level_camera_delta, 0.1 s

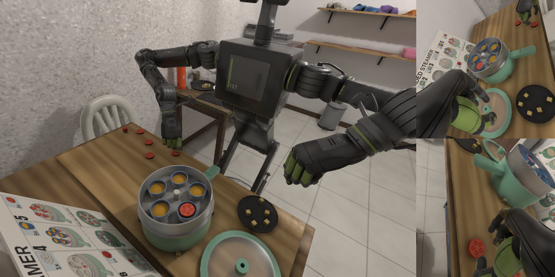R -96 511 622, 0 100 0, 31 0 -95, 29, tips 16 16 107, 16 77 108, 6 44 74, -10 40 66, -21 39 60. L 226 311 286, -1 100 -1, 99 1 -12, 9, tips 15 -29 124, 15 -64 125, 6 -43 75, -10 -40 66, -21 -39 59. Base. Camera 1378, 5 59 81, 100 -8 0

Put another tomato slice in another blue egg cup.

R500514500500500500501t500500500i500500500m500500500r500500500l501500500 L500500500500500500499t500500500i499500500m500500500r500500500l500500500 B500500500
